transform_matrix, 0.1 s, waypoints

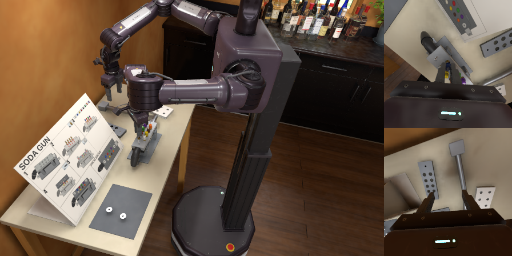R 565 -202 1016, 0 0 -100, -45 -89 0, 68. L 434 22 983, 0 0 -100, 49 -87 0, 12. Base. Camera 314 929 1812, -9 -75 -66, -100 5 9
right matrix: 0.895 -0.446 0.000 0.565 -0.446 -0.895 0.002 -0.202 -0.001 -0.002 -1.000 1.016; gripper: 0.068
left matrix: 0.871 0.491 0.003 0.434 0.491 -0.871 0.001 0.022 0.003 0.001 -1.000 0.983; gripper: 0.012
base: 0.000 0.000 0.000

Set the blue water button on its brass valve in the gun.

right matrix: 0.894 -0.448 0.003 0.565 -0.448 -0.894 0.001 -0.202 0.002 -0.002 -1.000 1.016
left matrix: 0.867 0.499 0.000 0.433 0.499 -0.867 0.001 0.022 0.001 -0.001 -1.000 0.979; gripper: 0.000
